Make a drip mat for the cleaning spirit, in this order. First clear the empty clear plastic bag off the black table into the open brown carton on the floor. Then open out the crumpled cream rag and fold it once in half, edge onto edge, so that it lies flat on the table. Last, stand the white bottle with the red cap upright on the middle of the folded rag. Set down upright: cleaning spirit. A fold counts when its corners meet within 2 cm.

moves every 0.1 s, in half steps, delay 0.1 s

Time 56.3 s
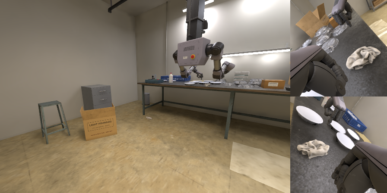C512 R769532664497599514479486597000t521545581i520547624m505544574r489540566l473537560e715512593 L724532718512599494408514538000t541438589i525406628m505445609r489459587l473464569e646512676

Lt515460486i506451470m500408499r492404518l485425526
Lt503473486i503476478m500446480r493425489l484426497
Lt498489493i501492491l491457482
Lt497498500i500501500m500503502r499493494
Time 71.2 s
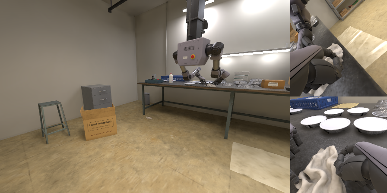C512 R753552680440578517538509592000t533578594i526610621m505540564r489538559l473536554e712510597 L721552693507600500428505570000t533422594i526390621m505460564r489462559l473464554e649520656

R487510508 L502514498
R489508507 L502510500
R494504503 L502506500
L500502500
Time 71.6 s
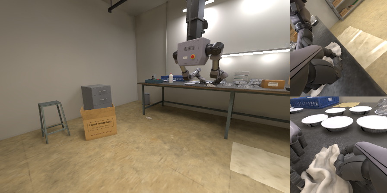C512 R750554681440578517538509592000t533578594i526610621m505540564r489538559l473536554e710510598 L722554693507600500428505570000t533422594i526390621m505460564r489462559l473464554e649520656

R500500500
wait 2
R500502500 L500502500
R500504500 L500504500
R500506500 L500506500
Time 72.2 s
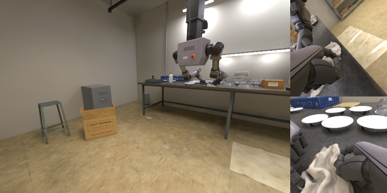C512 R750555681440578517538509592000t533578594i526610621m505540564r489538559l473536554e710510598 L722555693507600500428505570000t533422594i526390621m505460564r489462559l473464554e649520656

R500506500 L500506500
R500508500498500498500 L500506500
R500508500497500496500 L500506500
R506508497497500494500i500500501 L496506501
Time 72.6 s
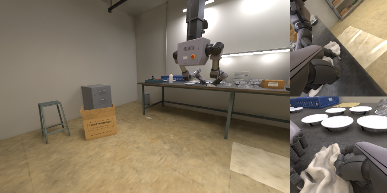C512 R751555682441579517537508592000t533578594i526609621m505540564r489538559l473536554e710510599 L722556693508600500428506570000t533422594i526390621m505460564r489462559l473464554e648520656

R519506490495500493500 L492508501
R532506486493500493500i500501500 L488506500
R536506484493502493500 L486504500
R536506486493502491500 L486504502
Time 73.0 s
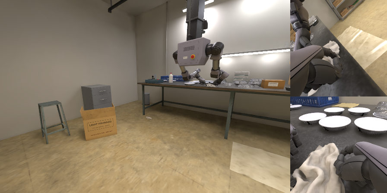C512 R756555680446583516538507592000t533578594i527611621m505540564r489538559l473536554e713509598 L720556693508600499428506569000t533422594i527387620m505460564r489462559l473464554e647521656

R533506492493500491500 L488506502i500503502
R533506494493500491500 L490506501
R533508494493502493500 L490504501i499506503
R531506492493502493500i500498501 L490506499
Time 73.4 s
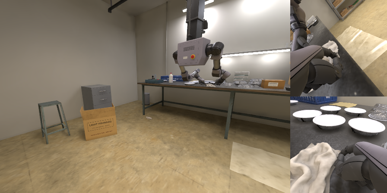C512 R764555680451586514538507592000t533578594i527611621m505540564r489538559l473536554e717505599 L719556694508600499428506569000t533422594i527385620m505460564r489462559l473464554e645522656

R531506492493500493500 L490506501
R531508494493500493500i500497501 L488506500i499507503
R531508494493502491500 L488508500i499508503
R531508494493502491500i500497501 L488506500i499509503
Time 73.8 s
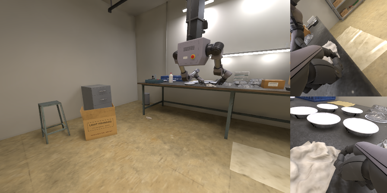C512 R770555679455589512538506592000t533578594i527611621m505540564r489538559l473536554e721502600 L717557694509600499428507569000t533422594i527385620m505460564r489462559l473464554e644522656

R531508492493500493500 L488506500i499510504
R525508493493500495500 L490506501i499511504
R513508494494502497500 Li499512504
Li499513504
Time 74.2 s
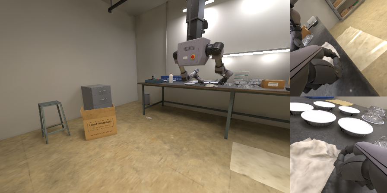C512 R776555679460591511538506592000t533578594i526610621m505540564r489538559l473536554e725496602 L716556694509600499428507569000t533422594i527387620m505460564r489462559l473464554e643522657

hold
Li499512504
Li499512504
R497504494 L494504501
R499498494i500497501 L492498501i499512504
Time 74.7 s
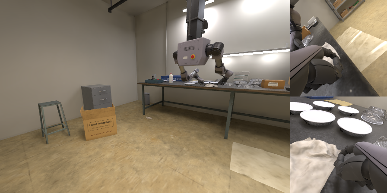C512 R776555679460591511538506592000t533578594i527611621m505540564r489538559l473536554e725497601 L716556694509600499428507569000t533422594i526390621m505460564r489462559l473464554e643522657

R497488492496500498500 L494486501503498504500
R496476485499498496500 L501474506504494502500
R487470472499496494500i500501500 L514466518504490500500i500501500
R479468457499494492500i500502499 L527464530506488499500i501493498
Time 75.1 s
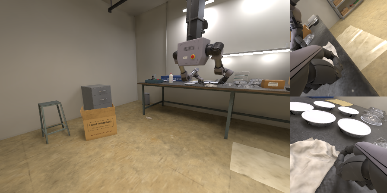C512 R775551675463593509537506593000t533578594i526608622m505540564r489538559l473536554e722503599 L717551696508600501425505566000t533422594i525400625m505460564r489462559l473464554e644522658

R467476443501494488500 L539472541506486499500i501491497
R456486430502492486500 L550480551506482499500i501493497
R451496421500490486500 L556490555506480499500
R451502421500490486500 L557496558506480497500
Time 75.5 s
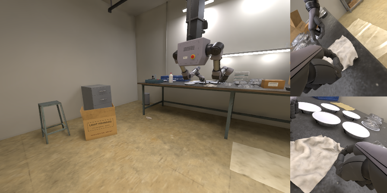C512 R769547663472595509533501594000t533578594i526610621m505540564r489538559l473536554e713513592 L725547705508600505419504558000t533422594i526391621m505460564r489462559l473464554e649517662

R453508426501492488500 L556504555508482497500i500499500
R456516434501492490500 L550512551508484497500
R466524449499492492500 L540518535506488499500
R476526467499494494500 L531522524504490499500
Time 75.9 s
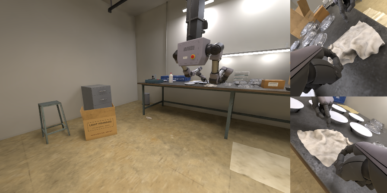C512 R759550647481598508527498596000t533578594i526610621m505540564r489538559l473536554e698526580 L737549717508599511412502547000t533422594i526390621m505460564r489462559l473464554e658507669

R486524482 L520522515
R495518493 L509518505
R498514500 L504510502
L502504500
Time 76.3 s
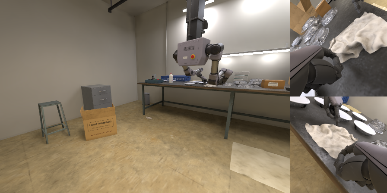C512 R757554645482598507526497596000t533578594i526610621m505540564r489538559l473536554e695527577 L740552719508599512411502545000t533422594i526390621m505460564r489462559l473464554e660505670

hold
hold
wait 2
R496498501 L502498500
R492496503 L504498499
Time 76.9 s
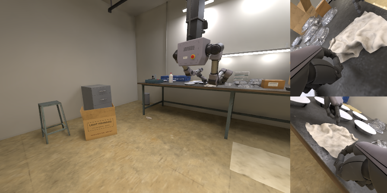C512 R757554645482598507526498596000t533578594i526610621m505540564r489538559l473536554e695527577 L740553719508599512411502545000t533422594i526390621m505460564r489462559l473464554e660505670

R488498502 L506500499
R488502502 L508506497
R490506503 L506508497
R494508503 L504508499
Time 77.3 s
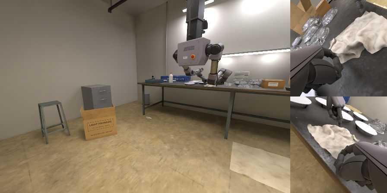C512 R754554645482598507526498596000t533578594i526610621m505540564r489538559l473536554e692527578 L741553718508599512411502545000t533422594i526390621m505460564r489462559l473464554e661504670

L500506500
hold
hold
L500502500
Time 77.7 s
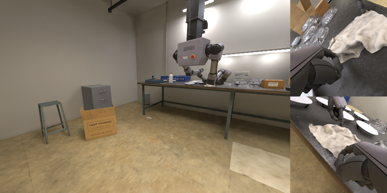C512 R754555646482598507526498596000t533578594i526610621m505540564r489538559l473536554e692527578 L742554718508599512411502545000t533422594i526390621m505460564r489462559l473464554e661504670

R502504498 L500504500
R502506498 L500506500
R500508500
R502506500500498498500 L499506506498496500500
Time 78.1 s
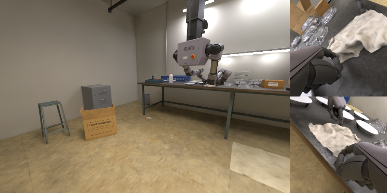C512 R754556646482598507526498596000t533578594i526610621m505540564r489538559l473536554e692527578 L742555718508599512411502545000t533422594i526390621m505460564r489462559l473464554e661504670

R506506499501492494500 L494508519496492500500
R510506497499490492500 L490506529494490499500
R512504498499488492500 L488506533492488501500i500503501
R512504500497488492500i500498501 L490504531492488501500
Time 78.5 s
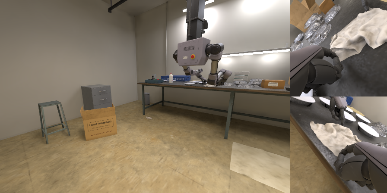C512 R756556645486599507519495598000t533578594i527611620m505540564r489538559l473536554e694527577 L740556723508599508408505539000t533422594i527387620m505460564r489462559l473464554e660502674

R512504498497488492500 L490504531494488501500i500505502
R518504500497488492500 L485506522494488501500
R530506504497488492500i500498502 L479506507492486501500
R537506507497490492500i500497502 L474506495492486501500i499505502
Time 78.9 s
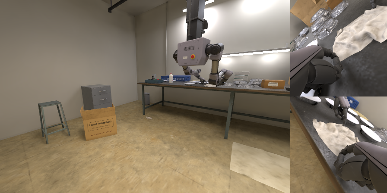C512 R760556646492599506510495599000t533578594i527612620m505540564r489538559l473536554e698526578 L738556727508600503405507530000t533422594i527388620m505460564r489462559l473464554e658502677

R541504507497490492500 L473506491494488501500
R541506507497488492500 L473506489494488501500
R541506507497488492500i500495502 L473508489492488501500i499505502
R541504509495490491500 L470508484492490501500
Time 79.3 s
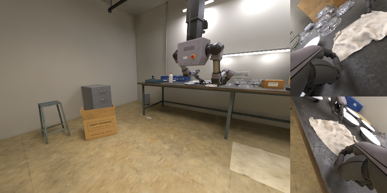C512 R769556648497600506500494600000t533578594i527612621m505540564r489538559l473536554e707523579 L733557725509600498403509521000t533422594i527389621m505460564r489462559l473464554e652509674

R544504516495490491500 L465506475492490501500i499506502
R546506518495490489500i500495501 L462508469492488501500
R548506518497490490500 L462508467492488501500
R542506517497488490500 L464508465492488503500
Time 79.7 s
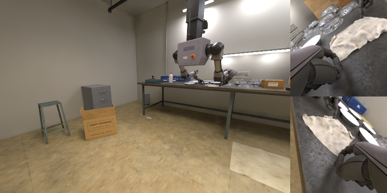C512 R779556652503600506492495599000t533578594i526610621m505540564r489538559l473536554e715517583 L725557720510599493401511512000t533422594i526390621m505460564r489462559l473464554e644517668

R530504516495488489500 L470508464492490503500
R524504515495490489500 L474508463492490503500
R520506515497490492500i500496502 L474508463492488503500
R520506515497488492500 L474508463492488503500
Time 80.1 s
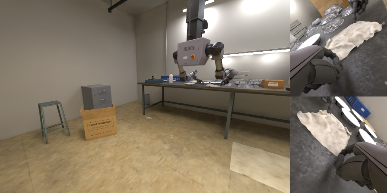C512 R785555656509599506482496598000t533578594i526609621m505540564r489538559l473536554e721512587 L720557713511599488401512502000t533422594i526390621m505460564r489462559l473464554e638523662

R522506515495488489500i500497501 L475508461492490503500
R518506516495490489500 L477506461492490503500
R514506518497490490500 L479508459492490503500
R512506518497490490500i500498501 L479508457492490501500
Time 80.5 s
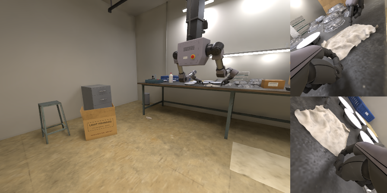C512 R789555660514599506474497597000t533578594i526609621m505540564r489538559l473536554e724508590 L717557706512598484401511494000t533422594i526390621m505460564r489462559l473464554e634526657

R512506518495488491500i500498501 L481506457492488501500
R512506520495488489500i500498501 L481506457492488503500
R509506521495488489500i500499501 L481506457492490503500
R506506515495492491500 L484506468492492503500
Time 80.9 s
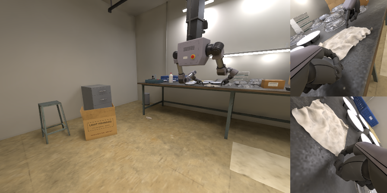C512 R793554665520598508464500593000t533578594i526609622m505540564r489538559l473536554e728500595 L713558697515597480402512484000t533422594i526390621m505460564r489462559l473464554e629530646

R501508506 L490506483
hold
Ri500499500
Li499505502
R498506498 L497502496
R496498498 L494494497
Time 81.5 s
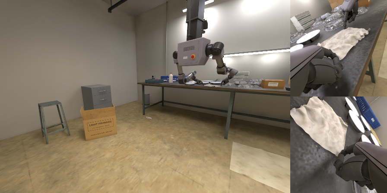C512 R793554666522597508463501593000t533578594i526610622m505540564r489538559l473536554e729499596 L712558695515596478402511482000t533422594i526390621m505460564r489462559l473464554e629530644

R493488495498502502500 L496482501502502502500
R487476490500502504500 L503470508504504502500
R482468486499502506500i500501500 L516464518506508501500i500498499
R470470478501504508500 L530464530506510501500i500496498
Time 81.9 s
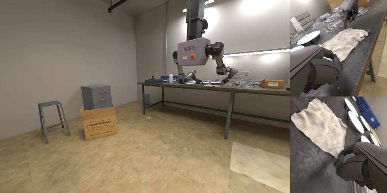C512 R791551664520598507464501593000t533578594i526609622m505540564r489538559l473536554e726502595 L712553696514597479402510484000t533422594i526395623m505460564r489462559l473464554e631529647

R455476470502504512500 L543472542508512503500
R442488462502504514500 L556480549510514501500i500498499
R437496458500506516500 L568488553512514501500i500499500
R435502458502506516500 L572492555512514501500
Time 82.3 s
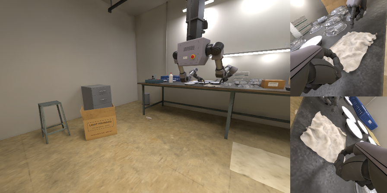C512 R781546657512599508467496594000t533578594i526610622m505540564r489538559l473536554e719513588 L722548706511598484401510494000t533422594i526391621m505460564r489462559l473464554e643522658

R437506460502504516500 L568500553510514501500
R440512462502504516500 L562506548510512499500
R445516471500504514500 L553512541510510499500
R456518478501504510500 L543516530508508499500
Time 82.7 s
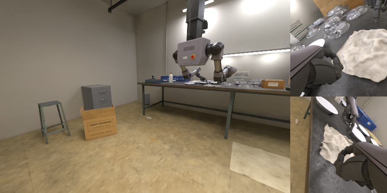C512 R767548649501600509472492596000t533578594i526610622m505540564r489538559l473536554e710521580 L737548717509599490401509505000t533422594i526390621m505460564r489462559l473464554e655510668

R469516488501502506500 L530518520
R483516494 L517516508
R492510499 L506510501502500500500
L502504500
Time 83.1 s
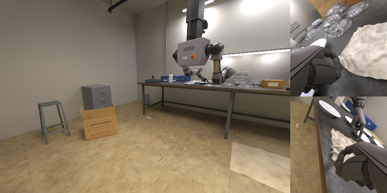C512 R761551647498600510473490596000t533578594i526610622m505540564r489538559l473536554e706524578 L742551720508599492401509508000t533422594i526390621m505460564r489462559l473464554e658506671

hold
hold
R500502500
R498502502 L500502498
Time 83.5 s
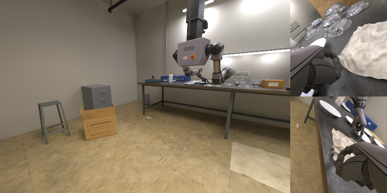C512 R761551647498600510473490596000t533578594i526610622m505540564r489538559l473536554e706524578 L742552721508599493401509508000t533422594i526390621m505460564r489462559l473464554e659506671

R496500503 L502502496
R493502507 L505504495
R491508507 L506506497
R491514505 L504512497
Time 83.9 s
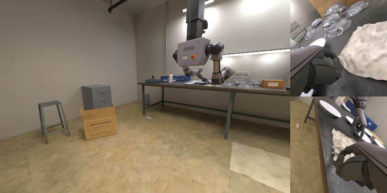C512 R760551647498600510473490596000t533578594i526610622m505540564r489538559l473536554e705524579 L743552720508599493401509508000t533422594i526390621m505460564r489462559l473464554e659506670

R496518503 L502514498
R498518502 L500516498
R500514500 L502512500
R500510500
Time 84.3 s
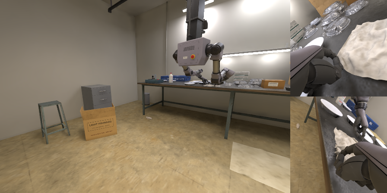C512 R759555648498600510473490596000t533578594i526610622m505540564r489538559l473536554e704524579 L743555719508599493401509508000t533422594i526390621m505460564r489462559l473464554e660505670

L500502500
hold
hold
hold
L500502500
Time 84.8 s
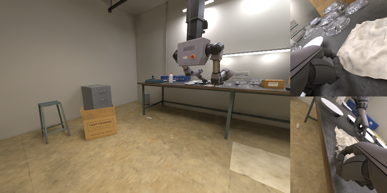C512 R759556648498600510473490596000t533578594i526610622m505540564r489538559l473536554e703524579 L743556719508599493401509508000t533422594i526390621m505460564r489462559l473464554e660505670

R500504500 L500504500
R500506500 L500506502
R500506500 L500504502
R500506496 L498504502
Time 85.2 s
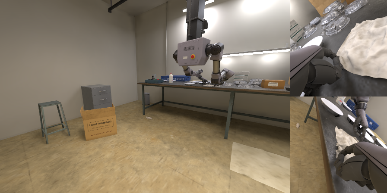C512 R759556648498599510473490596000t533578594i526610621m505540564r489538559l473536554e703524579 L743557719508599493401509508000t533422594i526390621m505460564r489462559l473464554e660505670

R503506492 L496506503
R503506488i500499500 L491506505
R504504486 L491504505
R504504486 L491504505
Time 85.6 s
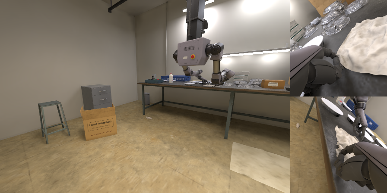C512 R760557647498599510473489596000t533578594i527613620m505540564r489538559l473536554e704525577 L742557721509599493401509508000t533422594i527388620m505460564r489462559l473464554e659506671

R506504487i500495501 L489504505i500503501
R506504487i499494502 L489506505i500504502
R506504487 L489506505i500505502
R503506488i500496502 L492506503
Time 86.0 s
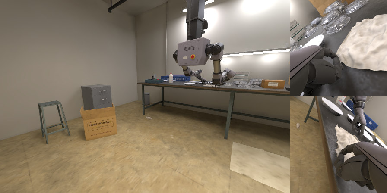C512 R761557644498599510473489596000t533578594i527613620m505540564r489538559l473536554e705525574 L741557722509599493401510508000t533422594i527387620m505460564r489462559l473464554e658506672

Ri499495502 L494506501i499506502
Li499506502
Ri499493503 Li499507502
hold
R499500496i499492503 L494502497i499506503
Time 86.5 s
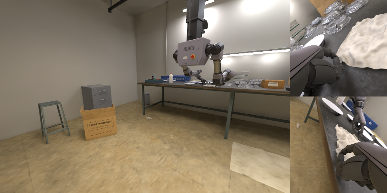C512 R761557644498599511473489596000t533578594i527614620m505540564r489538559l473536554e705525574 L741557722509599493401510508000t533422594i527389621m505460564r489462559l473464554e657506672

R499492496496500500500i499491503 L494496497i499506503
R498482498496502500500i499491503 L495484495502504502500
R500468504496504501500 L493468491502506502500
R499454512494506501500i500501500 L488456480501510504500i500499499
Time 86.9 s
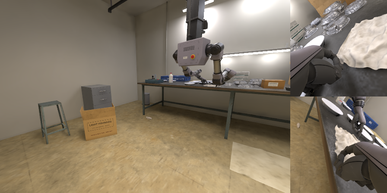C512 R761554644497600509475491596000t533578594i526604623m505540564r489538559l473536554e706525575 L740553721508599493401509510000t533422594i526395623m505460564r489462559l473464554e657507671

R496448518492510501500i501505499 L480450467503514504500i500496498
R491450523490512503500i501505498 L468450452505518507500i500495498
R488454529488514502500i500503499 L457456438507522507500
R490458531486514502500 L456460434505524507500
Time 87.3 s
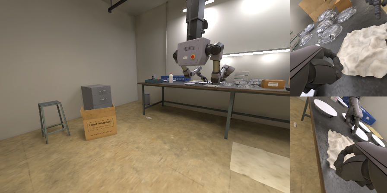C512 R759543648496600502483498599000t533578594i526609621m505540564r489538559l473536554e704521585 L733543711504600497403504523000t533422594i526390621m505460564r489462559l473464554e655512664

R492464529488514502500i500501500 L459464438505522507500
R495470524492510501500 L468472452503516506500
R496482514494506501500 L478482467501512504500
R497490508496504500500 L488490480
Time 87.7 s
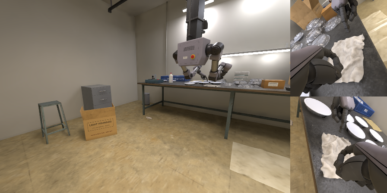C512 R758537653495600496490504599000t533578594i526610621m505540564r489538559l473536554e703518592 L726537702500600500406500534000t533422594i526390621m505460564r489462559l473464554e654516658

L495494491500504502500
hold
R500500500
hold
hold
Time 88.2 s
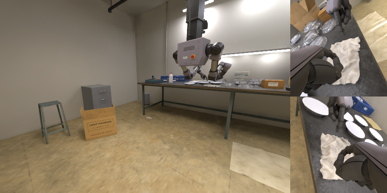C512 R758536653495600495492505600000t533578594i526610621m505540564r489538559l473536554e702517594 L725536700499600500407499536000t533422594i526390621m505460564r489462559l473464554e654516656

hold
Lt500507508i500501500m500501504
Lt497528524i500502501m500500523r500500501
Lt491556531i500503503m500474553r500499504l500500502
Lt485576520i499507504m500441554r500498506l500499504
Lt486556506i500504502m500443532r500498506
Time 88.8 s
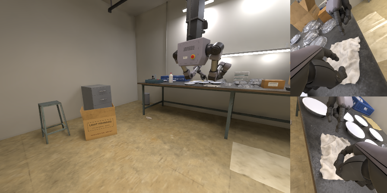C512 R758536653495600495491505600000t533578594i526610621m505540564r489538559l473536554e702517594 L725536700499600500407499536010t530450619i526391622m505459594r489462560l473464555e654516656

Lt491535496i500501500m500465507l500499503
Lt496515496m500482499
hold
hold
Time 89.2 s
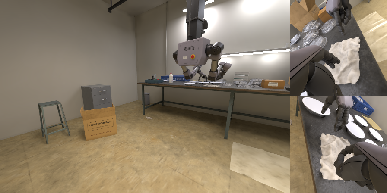C512 R758536653495600495492505600000t533578594i526610621m505540564r489538559l473536554e702517594 L725536700499600500407499536096t516509624i526398626m505399626r489460566l473462559e654516656

Rt500500501
Rt499491511i500499501m500499507
Rt495464528i500498502m500503530r500500502l500500501
Rt490435530i500496503m500527553r500501504l500500503
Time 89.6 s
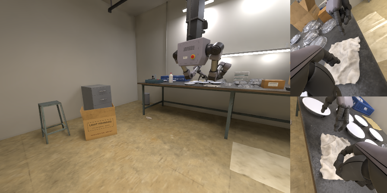C512 R758536653495600495491505600000t532572602i526610622m505539569r489538559l473536554e702517594 L725536700499600500407499536096t515512623i526398626m505394625r489460566l473462559e654516656

Rt485426516m500559550r500501505l500501504
Rt487447501m500555527r500501504l500501504
Rt492471495m500534505r500502504
Rm500517499
